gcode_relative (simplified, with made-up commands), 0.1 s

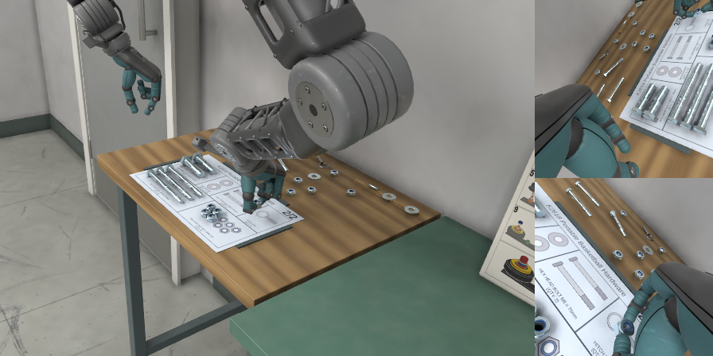R 253 -125 28, 0 0 -100, 92 39 0, 6, tips 18 32 106, 18 61 108, 7 44 63, -10 42 56. L 182 247 129, -8 5 -100, -84 54 10, 4, tips 15 -33 124, 16 -61 126, 6 -44 74, -10 -40 66. Base. Camera -296 -847 568, 55 70 -46, 80 -59 5

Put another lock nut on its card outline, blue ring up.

T1 G91 G1 X-16.0 Y9.5 Z-0.9 A0.0 B0.0 C2.0 S0.0
